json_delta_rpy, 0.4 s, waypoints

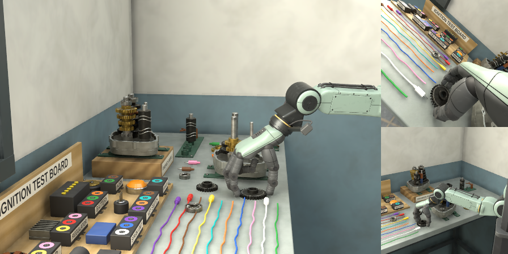R 237 539 19, 1 0 -100, 49 87 1, 65, tips 19 13 149, 31 97 150, 8 97 150, -14 49 80. Base. Camera -805 1357 457, 84 -51 -21, -52 -85 0

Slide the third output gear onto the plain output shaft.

{"arm": {"position": {"x": -0.1, "y": 0.2, "z": -0.5}, "rotation": {"roll": 0.1, "pitch": 0.0, "yaw": 0.0}, "grip": 0.29, "thumb": {"thumb_x": 4.0, "thumb_y": 52.6, "thumb_z": -15.3}, "index": {"index_x": -2.2, "index_y": -29.3, "index_z": -6.0}, "middle": {"middle_x": -0.4, "middle_y": -28.2, "middle_z": -8.0}, "ring": {"ring_x": 0.0, "ring_y": 0.0, "ring_z": -5.7}}}
